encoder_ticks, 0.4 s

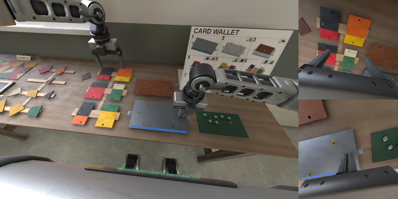R joints 70 40 -85 123 -107 92 -98, 335 -117 37, -1 0 -100, -1 -100 0, 3. L joints 110 36 -122 77 -69 75 33, 532 240 124, 0 0 -100, -1 -100 0, 106. Torso joints 330. Base. Head 5 54. Camera 113 7 434, 59 6 -81, 10 -100 0
2844,2506,1083,3447,835,3092,939,3,3301,2453,658,2924,1265,2903,2425,106,330,0,0,2048,2110,2663

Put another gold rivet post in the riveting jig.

2835,2498,1086,3398,878,3089,900,0,3300,2453,658,2924,1266,2903,2424,106,330,0,0,2048,2109,2662
